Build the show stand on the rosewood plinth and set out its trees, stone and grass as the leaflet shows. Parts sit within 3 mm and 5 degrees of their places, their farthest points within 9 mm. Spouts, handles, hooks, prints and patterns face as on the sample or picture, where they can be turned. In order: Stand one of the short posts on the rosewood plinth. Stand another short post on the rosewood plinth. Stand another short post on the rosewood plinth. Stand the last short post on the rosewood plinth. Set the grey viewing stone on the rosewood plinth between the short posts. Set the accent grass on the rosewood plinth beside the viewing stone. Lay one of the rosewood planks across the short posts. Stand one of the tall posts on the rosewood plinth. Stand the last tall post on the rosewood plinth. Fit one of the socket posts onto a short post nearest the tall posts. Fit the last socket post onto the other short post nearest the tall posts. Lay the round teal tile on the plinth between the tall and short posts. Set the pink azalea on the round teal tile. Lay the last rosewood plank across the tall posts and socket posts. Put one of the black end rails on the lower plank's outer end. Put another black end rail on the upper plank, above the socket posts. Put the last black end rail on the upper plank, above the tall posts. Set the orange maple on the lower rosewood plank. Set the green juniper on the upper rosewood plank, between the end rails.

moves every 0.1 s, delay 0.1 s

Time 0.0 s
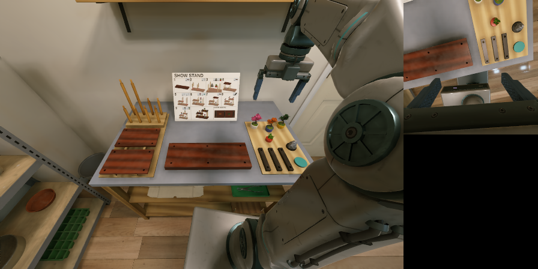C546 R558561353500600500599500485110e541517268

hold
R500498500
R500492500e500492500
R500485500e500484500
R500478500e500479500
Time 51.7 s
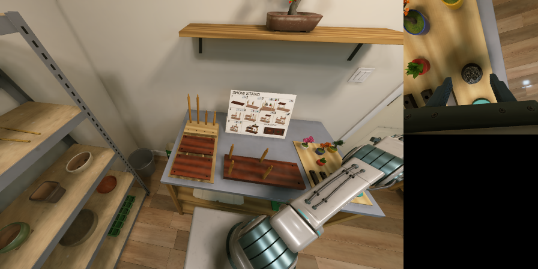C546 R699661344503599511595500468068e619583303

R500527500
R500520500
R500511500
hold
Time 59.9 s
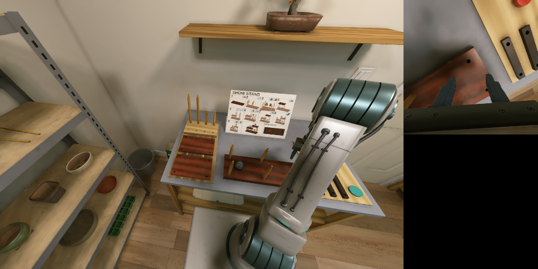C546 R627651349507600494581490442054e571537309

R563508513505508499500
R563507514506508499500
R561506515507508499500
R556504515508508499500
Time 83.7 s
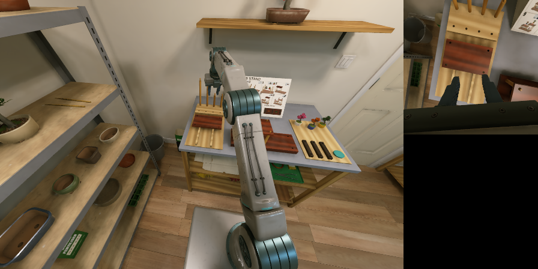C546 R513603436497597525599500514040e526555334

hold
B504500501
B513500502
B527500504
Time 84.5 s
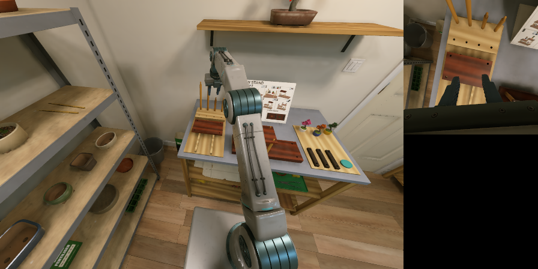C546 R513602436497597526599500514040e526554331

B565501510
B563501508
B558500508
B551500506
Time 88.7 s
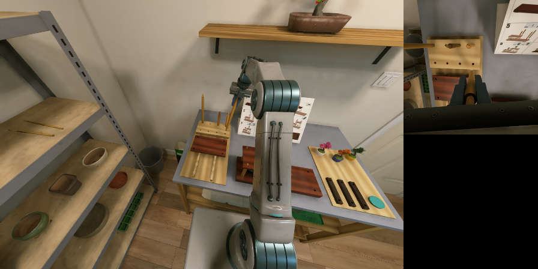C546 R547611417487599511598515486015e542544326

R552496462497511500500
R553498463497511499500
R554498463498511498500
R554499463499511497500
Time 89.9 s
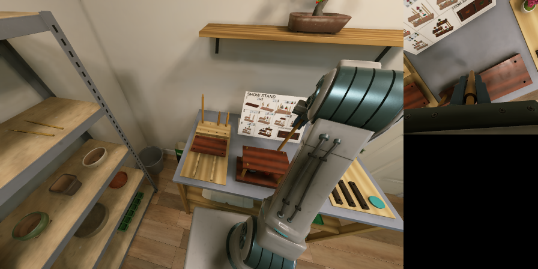C546 R614611369503599513579505440015e558527299

R551501459502512494500
R550502459503512494500
R547503461503511494500
R541505465503510494500e506500496
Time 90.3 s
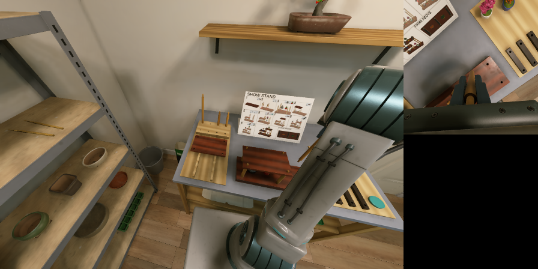C546 R636611352514598515568502427015e562525294

R528511476502507496500
R513517488500504498500
R505513496
hold
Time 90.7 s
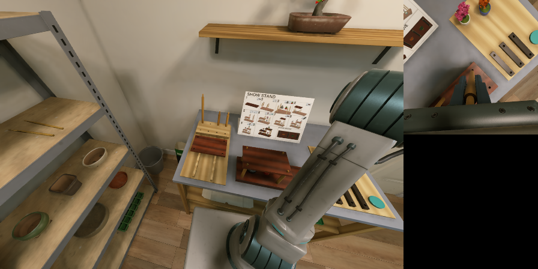C546 R646617343519597516561500421015e564526293

hold
hold
R499507501501500499500
R499513500
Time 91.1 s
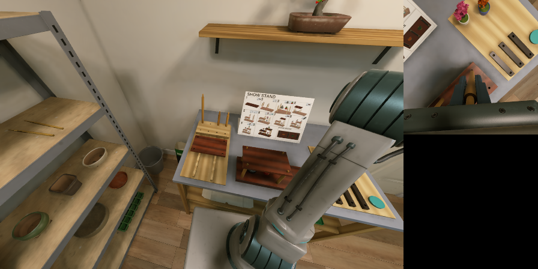C546 R646617343520597516561500421015e565526294

R500514499
R500511500
R500512500
R500514500
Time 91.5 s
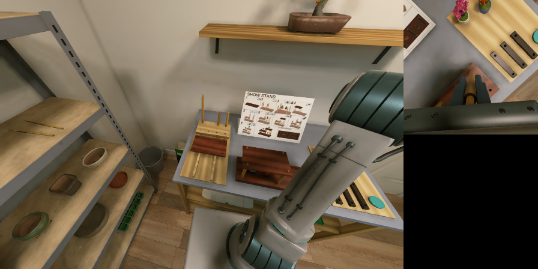C546 R646622343521596516561500421015e565527295

R500518500
R501521501
R501522502
R501520501
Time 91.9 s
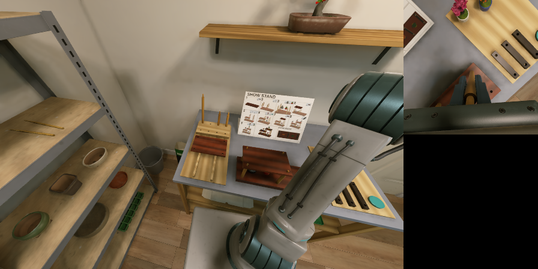C546 R646627344520596516561501421015e567528296

hold
R499514500
hold
hold
R499505500
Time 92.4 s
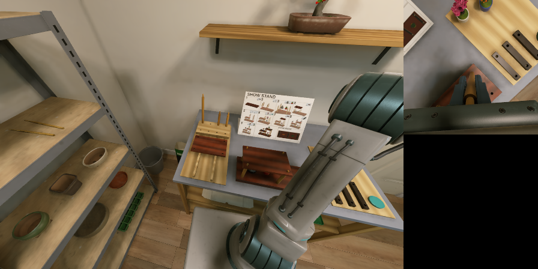C546 R647628344522596517561500421015e568529297

R499499499499500501517
R499497499
R498497500
R499499501
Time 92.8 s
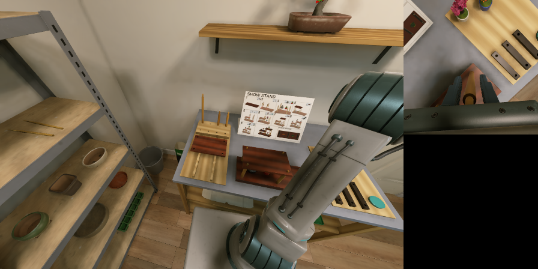C546 R646627343521596517561500421032e567528296

hold
hold
hold
R500489500
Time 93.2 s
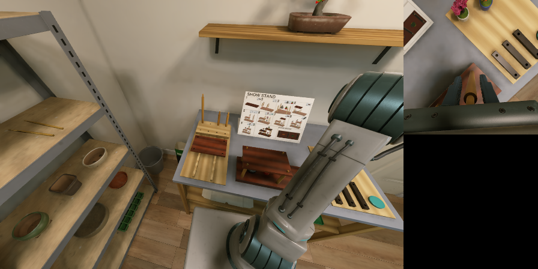C546 R646627344521596516561500421032e567528296

R500475500
R500459499
R498450501500499500500
R490453507499497501500
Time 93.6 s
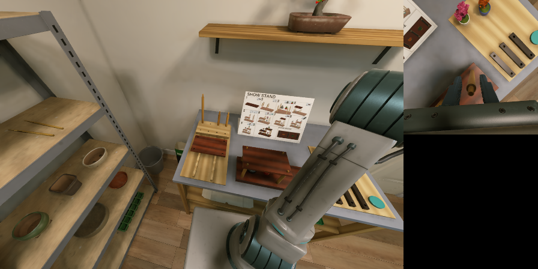C546 R646615344521596517561500421032e564526293

R478463516499495501500
R464476527498492501500
R453485534497490502500
R448492538497489502500
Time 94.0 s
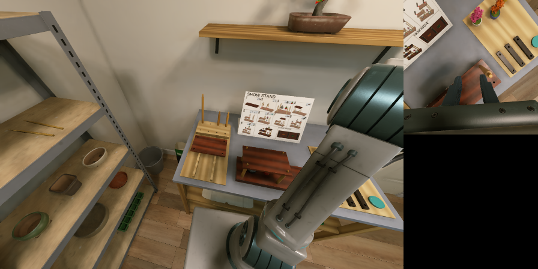C546 R635601352518597516568500427032e559523289

R447494539497489502508
R447495537498489501500
R447497537498488501500
R447498537498489501500
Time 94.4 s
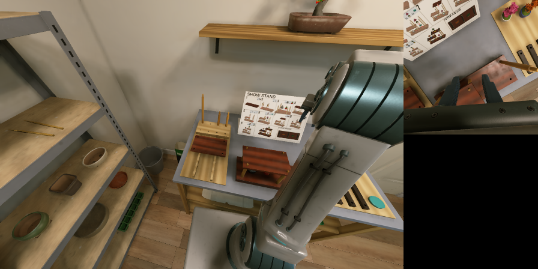C546 R612598367514598515579498439040e553523291

R447500537498489501500
R446501537499489501500
R446502536499489501500
R447504536499489501500
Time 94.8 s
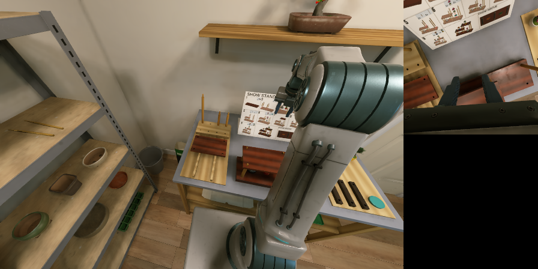C546 R590598383510598514588498453040e548524296

R446505536500489500500
R446506536501489500500
R445506535501489500500
R445506535501489500500
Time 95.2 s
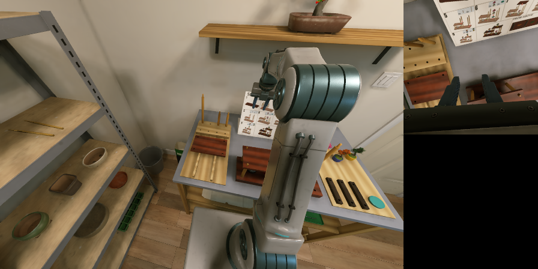C546 R567600398508598515595497467040e543527304

R445506535502489500500
R444505535503489501500
R444504534504489501500
R444504534505489500500
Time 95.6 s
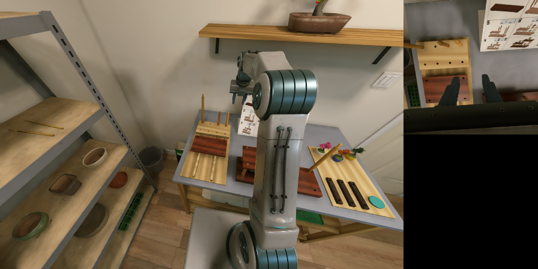C546 R543603412505598519599498483040e537533313

R444504534505489500500
R444504534506489501500
R444504533506489501500
R445503531507489501500
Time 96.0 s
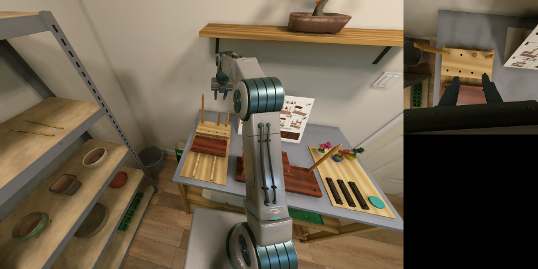C546 R520604427501596527600499499040e530541323

R448503529507490501500
R460502523506492501500
R474501516504494500500
R488500508503497500500
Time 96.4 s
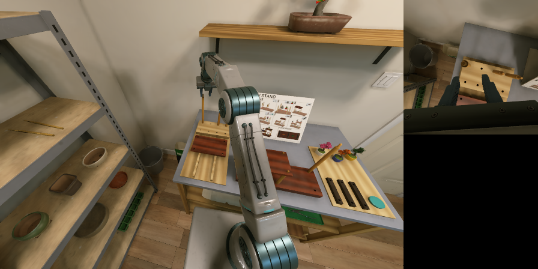C546 R500605437496594534599500512040e522551331

hold
hold
hold
R499507506
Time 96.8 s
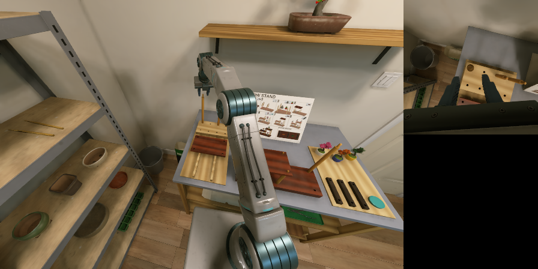C546 R498605439496593536599499514040e521553332

R498516513
R498526519
R497531520499500501488
R498532515
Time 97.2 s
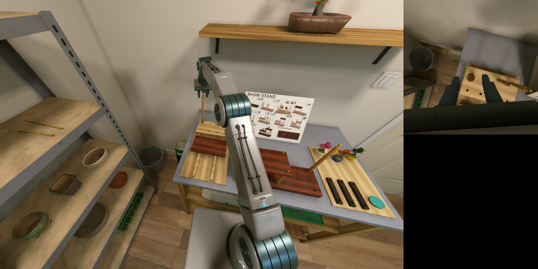C546 R497613444496593536599499514038e520560337

R499531509
R500526503
R500521500
R500512500
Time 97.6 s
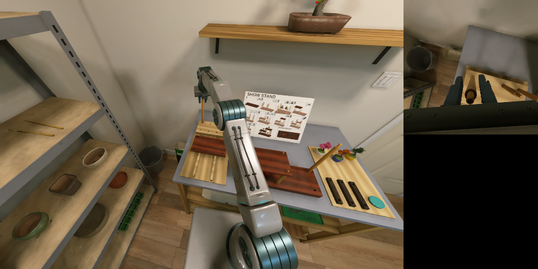C546 R497625448495594535599500514028e520568342

hold
R500500499
R500500499500500500472
R500500500
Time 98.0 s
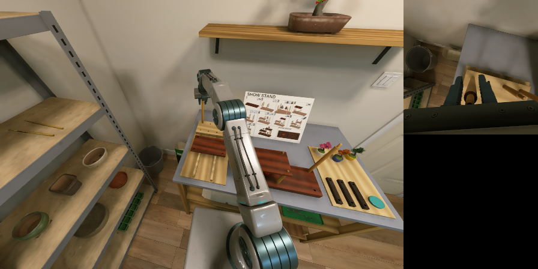C546 R497627448495594535599500514028e520568342

hold
hold
hold
hold
R500489500
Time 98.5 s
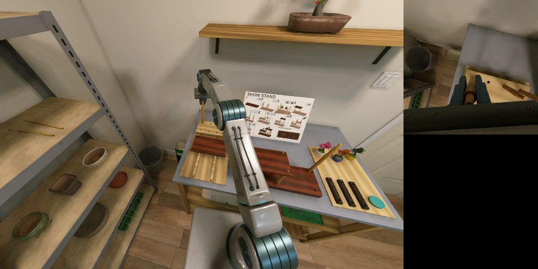C546 R497627448495594535599500514015e520568342

R501479500
R505471497
R512472492499502501500
R526479484497504503500
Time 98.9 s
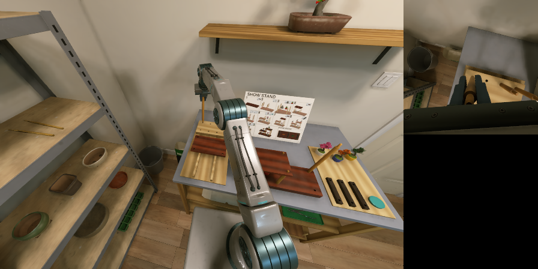C546 R498619447495594535599500514015e520567341

R540487476496506505500
R549492470495507506500
R552492467496507505500
R551494466496507504500
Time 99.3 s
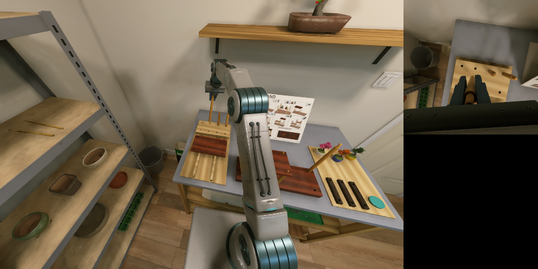C546 R515613437491595530600508504015e529553334

R551494466497508503500
R551494466497508502500
R550494466498508502500
R550495465499509501500
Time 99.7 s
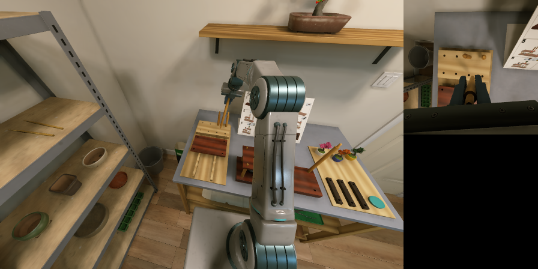C546 R537611422490596528599512493015e540539322

R551496465499509501500
R551497465500509500500
R552497465500509499500
R551497464501510498500
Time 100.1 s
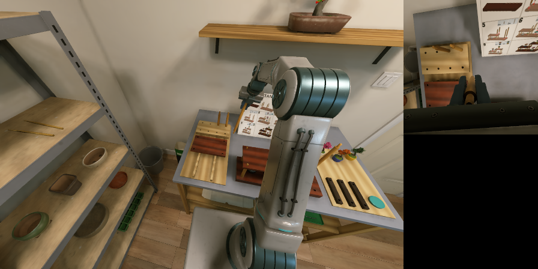C546 R558610408493595529597513480015e546531309

R551498464501510498500
R551498464502510497500
R550499463502510497500
R550499461502511496500
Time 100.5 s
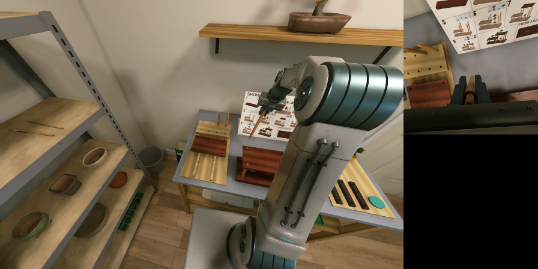C546 R579609393501595532594511466015e550525298

R549499461501511496500
R548499459501511497500
R546500458501512497500
R544501456501513497500
